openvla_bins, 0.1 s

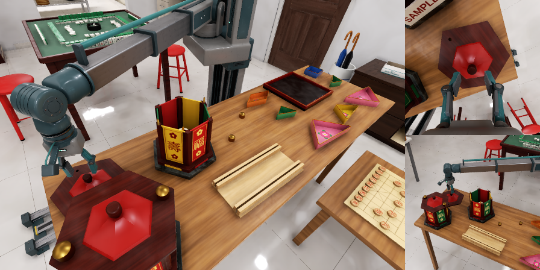R -342 97 573, -4 72 69, -97 12 -19, 50. Base. Camera 577, 5 -72 -69

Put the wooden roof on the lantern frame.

128 128 128 128 128 128 133 128 128 128
